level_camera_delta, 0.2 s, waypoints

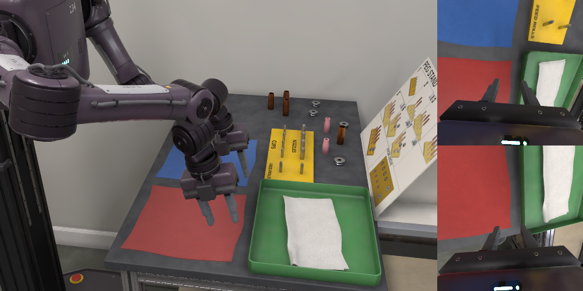R 4 682 850, 27 96 -4, 95 -27 -16, 44. L 34 684 1023, 27 96 -5, 95 -27 -16, 47. Base. Camera 1604, 0 51 86, 100 1 0

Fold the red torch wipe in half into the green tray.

R478508504501500507504 L479507503501500507500 B500500500
